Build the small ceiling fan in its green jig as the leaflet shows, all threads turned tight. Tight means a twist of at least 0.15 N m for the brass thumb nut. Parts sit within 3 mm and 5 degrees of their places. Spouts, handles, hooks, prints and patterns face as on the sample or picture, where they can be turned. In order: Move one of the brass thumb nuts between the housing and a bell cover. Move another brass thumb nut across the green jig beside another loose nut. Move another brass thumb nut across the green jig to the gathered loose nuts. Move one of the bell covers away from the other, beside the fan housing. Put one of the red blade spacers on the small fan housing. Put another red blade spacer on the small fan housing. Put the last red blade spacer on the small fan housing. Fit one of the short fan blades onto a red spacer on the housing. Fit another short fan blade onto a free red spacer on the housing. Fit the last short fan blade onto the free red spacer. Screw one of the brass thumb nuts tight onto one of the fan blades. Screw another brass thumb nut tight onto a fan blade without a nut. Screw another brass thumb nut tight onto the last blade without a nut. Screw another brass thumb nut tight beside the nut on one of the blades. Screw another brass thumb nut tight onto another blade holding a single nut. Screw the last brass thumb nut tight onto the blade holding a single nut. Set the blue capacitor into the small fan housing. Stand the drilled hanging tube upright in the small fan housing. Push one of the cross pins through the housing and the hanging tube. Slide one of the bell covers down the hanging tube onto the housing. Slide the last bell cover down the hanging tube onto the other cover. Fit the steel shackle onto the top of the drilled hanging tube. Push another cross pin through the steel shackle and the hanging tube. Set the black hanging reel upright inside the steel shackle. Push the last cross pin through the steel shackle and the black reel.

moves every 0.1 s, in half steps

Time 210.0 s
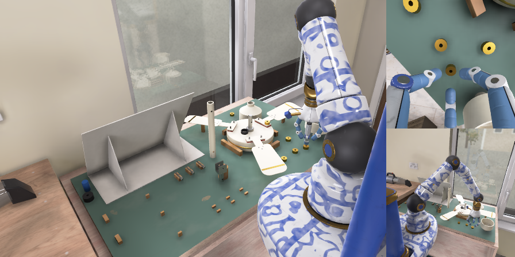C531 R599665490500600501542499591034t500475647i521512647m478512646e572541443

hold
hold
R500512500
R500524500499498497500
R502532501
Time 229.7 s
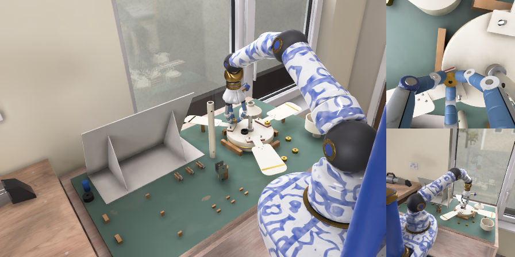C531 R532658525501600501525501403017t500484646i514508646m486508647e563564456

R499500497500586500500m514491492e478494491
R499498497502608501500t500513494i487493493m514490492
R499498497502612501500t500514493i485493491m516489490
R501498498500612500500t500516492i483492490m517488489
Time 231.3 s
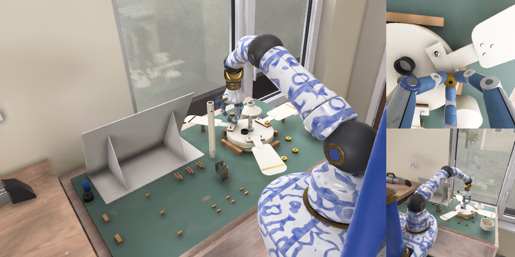C531 R532658524500600501481499598015t500485646i514507645m486508646e544564450

R500498500500612500500
R502498501500610500500
R502498501502612501500
R502498501503612499500
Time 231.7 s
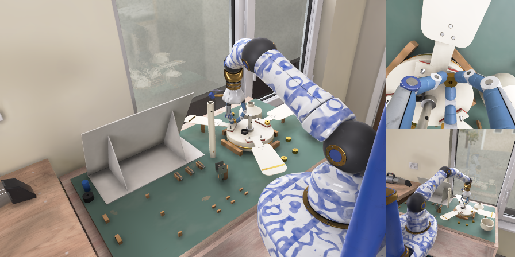C531 R531658524500600501567499574015t500485646i513508645m486508646e540566449

R502498501500612500500
R503498499500614500500
R503498499500612500500
R501498498500614500500
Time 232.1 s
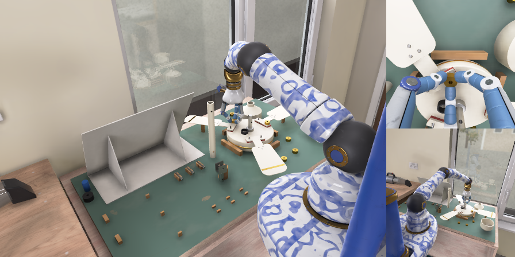C531 R531658525500600501599500510015t500485646i513508645m486508646e536568448

R501498498500612500500
R501498498501612498500
R501498498501614498500t500512494i487494493m514490491
R501498498502612501500t500504499i495498498m505496498e479514494
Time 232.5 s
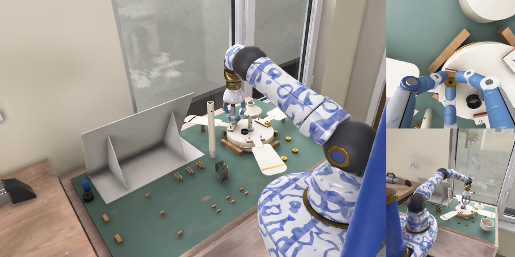C531 R532658525500600501567501426015t500485646i513508645m486508646e533570447

R501498498502604501500t500499500i501500500m499500500
R501498498500564500500t500499500i501501500m499500500
R501500498500524500500t500498499i501501499m498501499
Rt500498499i501501499
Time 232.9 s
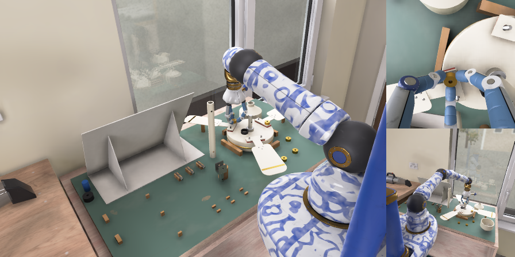C531 R532658524500600502533501406020t500482647i516509646m484509646e531572445

Rt500497500i502502500m497501500
R500500500498490499500t500498500m498501500
R500500500498452499500t500498500
R500500500500412500500
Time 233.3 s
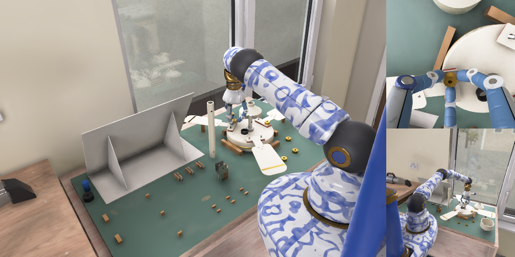C531 R532658524500600501547500411025t500480646i517510646m482510646e531572446

R500498500500394500500t500499500i501500501
R500498500500390500500
R500500500500388500500
R500498500500386500500
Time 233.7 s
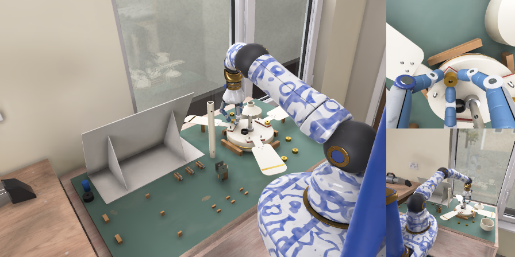C531 R532658524500600501598500482026t500479646i518511647m482510646e535569447

R500498500500386500500e511492504
R500500500500388500500
R500500500500390500500
R500498500498388499500
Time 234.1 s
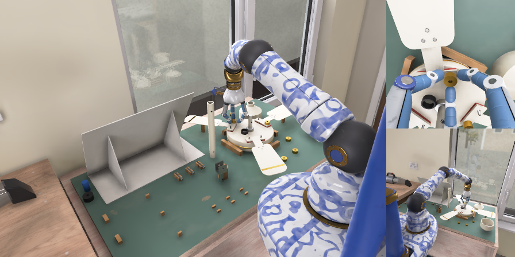C531 R532658524500600502586499551026t500479646i518511647m482510646e538566448

R500500500498386499500
R500500500500390500500
R500498500500390500500
R500498500500388500500
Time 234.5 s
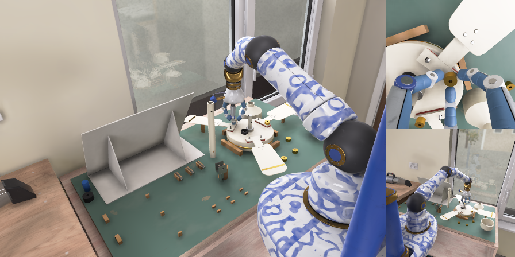C531 R532658524500600501520498598026t500479646i518511647m482510646e542564449

R500500500498386499500
R501500498498388499500
R500500500500388500500
R500498500500386500500
